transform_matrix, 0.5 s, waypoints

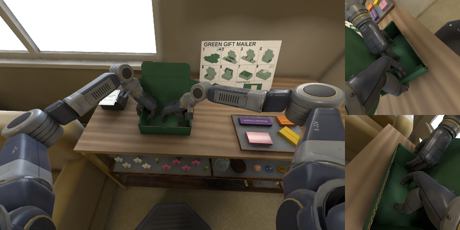R 520 -24 17, 0 0 -100, 30 95 0, 58, tips 16 10 124, 24 84 125, 6 82 125, -10 41 64, -21 39 58. L 538 105 44, 2 26 -97, 9 96 26, 22, tips 15 -25 124, 23 -61 125, 6 -63 124, -10 -41 62, -22 -40 57. Base. Head -3 50. Camera 107 -4 557, 64 -3 -76, -5 -100 0
right matrix: -0.953 0.304 0.005 0.520 0.304 0.953 -0.001 -0.024 -0.005 0.000 -1.000 0.017; gripper: 0.058; thumb: 0.016 0.010 0.124; index: 0.024 0.084 0.125; middle: 0.006 0.082 0.125; ring: -0.010 0.041 0.064; little: -0.021 0.039 0.058
left matrix: -0.996 0.087 0.021 0.538 0.089 0.963 0.256 0.105 0.002 0.257 -0.967 0.044; gripper: 0.022; thumb: 0.015 -0.025 0.124; index: 0.023 -0.061 0.125; middle: 0.006 -0.063 0.124; ring: -0.010 -0.041 0.062; little: -0.022 -0.040 0.057
base: 0.000 0.000 0.000
head: -0.053 0.871

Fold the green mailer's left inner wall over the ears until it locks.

right matrix: -0.955 0.298 0.000 0.518 0.298 0.955 0.002 -0.027 0.001 0.002 -1.000 0.003; gripper: 0.057; thumb: 0.015 0.011 0.124; index: 0.024 0.083 0.125; middle: 0.006 0.083 0.125
left matrix: -0.996 0.087 0.018 0.539 0.089 0.962 0.260 0.107 0.005 0.260 -0.966 0.041; gripper: 0.006; thumb: 0.016 -0.035 0.122; index: 0.023 -0.056 0.124; middle: 0.006 -0.058 0.124; ring: -0.010 -0.042 0.059; little: -0.021 -0.041 0.054
